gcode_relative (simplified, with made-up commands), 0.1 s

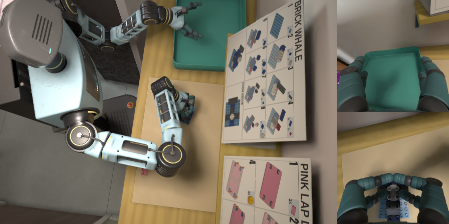R 462 -174 104, 47 -38 -79, -63 -78 0, 0, tips 19 -6 108, 19 7 108, -19 19 109, -19 -17 109. L 577 155 277, 88 -7 -47, -22 -93 -28, 112, tips 19 66 131, 19 -66 131, -19 -66 131, -19 66 131. Base. Camera 308 -390 1147, 5 22 -97, 96 -27 -1

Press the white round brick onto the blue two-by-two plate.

T1 G91 G1 X0.4 Y0.4 Z-1.6
